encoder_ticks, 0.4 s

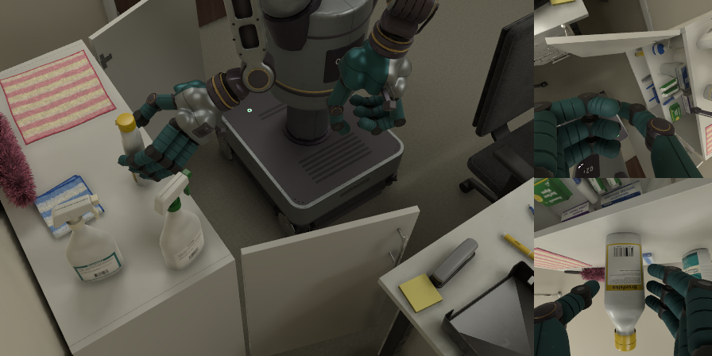R joints 23 16 -13 133 82 -69 -113, 284 -747 978, -30 -81 -50, 93 -36 1, 96, tips 0 -63 232, 37 61 234, 0 61 235, -37 61 234. L joints -40 43 3 89 -2 54 109, 543 -326 1027, -8 -27 -96, -41 -87 28, 0, tips 0 0 232, 37 -17 173, 0 -17 173, -37 -17 173. Torso joints 10. Camera 1177 -953 2057, -48 31 -82, 55 84 -1
2311,2229,1900,3566,2981,1268,766,96,0,-63,232,37,61,234,0,61,235,-37,61,234,1597,2541,2077,3062,2020,2658,3287,0,0,0,232,37,-17,173,0,-17,173,-37,-17,173,10

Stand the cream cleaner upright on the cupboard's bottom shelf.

2311,2230,1900,3567,2979,1267,768,86,0,-58,232,37,56,234,0,56,235,-37,56,234,1597,2541,2077,3063,2020,2658,3287,0,0,0,232,37,-18,173,0,-17,173,-37,-18,173,10
